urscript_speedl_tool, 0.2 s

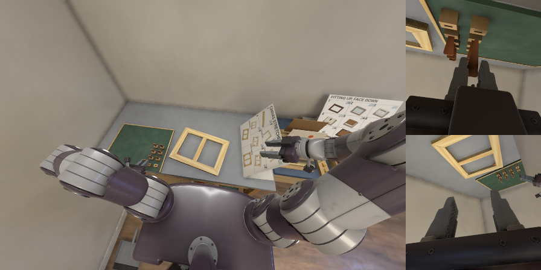R 272 515 276, -58 72 39, -57 -1 -82, 52. L -360 786 327, 11 61 78, -99 0 14, 19. Base. Camera 881, 0 83 56, 100 0 0

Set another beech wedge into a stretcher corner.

speedl(in_tool([0.001, 0.001, -0.001, 0.00, 0.00, 0.00]), a=5) # right
rq_move(115) # right
speedl(in_tool([-0.128, -0.046, -0.036, -0.07, 0.06, 0.06]), a=5) # left
rq_move(255) # left
set_base([0.000, 0.000, 0.00])
